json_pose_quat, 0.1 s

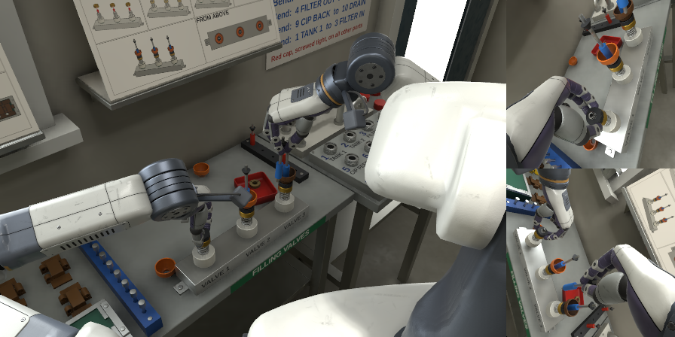R 533 48 1053, 24 6 -97, 20 97 11, 0, tips 15 41 124, 24 51 125, 6 53 125, -10 42 60, -21 40 54. L 457 212 916, 0 0 -100, -99 12 0, 21, tips 15 -27 124, 24 -64 125, 5 -62 125, -10 -40 63, -21 -40 56. Base. Camera -88 152 1484, 79 -6 -61, -8 -100 0
{"right": {"position": [0.533, 0.048, 1.053], "rotation": [0.119, 0.106, 0.986, 0.041], "gripper": 0.000, "thumb": [0.015, 0.041, 0.124], "index": [0.024, 0.051, 0.125], "middle": [0.006, 0.053, 0.125], "ring": [-0.010, 0.042, 0.060], "little": [-0.021, 0.040, 0.054]}, "left": {"position": [0.457, 0.212, 0.916], "rotation": [0.000, -0.663, 0.749, 0.001], "gripper": 0.021, "thumb": [0.015, -0.027, 0.124], "index": [0.024, -0.064, 0.125], "middle": [0.005, -0.062, 0.125], "ring": [-0.010, -0.040, 0.063], "little": [-0.021, -0.040, 0.056]}, "base": [0.000, 0.000, 0.000]}

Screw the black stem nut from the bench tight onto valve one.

{"right": {"thumb": [0.016, 0.045, 0.123], "index": [0.023, 0.049, 0.125], "middle": [0.006, 0.051, 0.124], "ring": [-0.010, 0.042, 0.059]}, "left": {"position": [0.457, 0.211, 0.916], "rotation": [0.000, -0.596, 0.803, 0.001], "gripper": 0.006, "thumb": [0.018, -0.055, 0.115], "index": [0.021, -0.048, 0.120], "middle": [0.005, -0.049, 0.119], "ring": [-0.010, -0.040, 0.060], "little": [-0.021, -0.040, 0.054]}}
